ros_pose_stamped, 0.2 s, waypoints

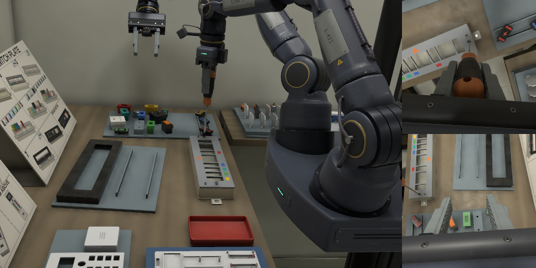R 499 -379 265, 1 67 -75, 100 -1 0, 49. L 319 -276 193, 0 0 -100, -45 -89 0, 33. Base. Camera 481 869 529, -12 -91 -38, -99 10 7
right_pose: {position: {x: 0.4989, y: -0.3794, z: 0.2653}, orientation: {x: -0.663, y: -0.658, z: -0.254, w: 0.250}}
right_gripper: {position: 0.0486}
left_pose: {position: {x: 0.3193, y: -0.2758, z: 0.1929}, orientation: {x: -0.973, y: 0.230, z: -0.001, w: 0.001}}
left_gripper: {position: 0.0330}
base: {forward: 0.0000, left: 0.0000, turn_left: 0.000}

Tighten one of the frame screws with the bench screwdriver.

right_pose: {position: {x: 0.4990, y: -0.3795, z: 0.2651}, orientation: {x: -0.663, y: -0.658, z: -0.254, w: 0.250}}
left_pose: {position: {x: 0.3188, y: -0.2753, z: 0.1917}, orientation: {x: -0.957, y: 0.291, z: 0.000, w: 0.001}}
left_gripper: {position: 0.0000}
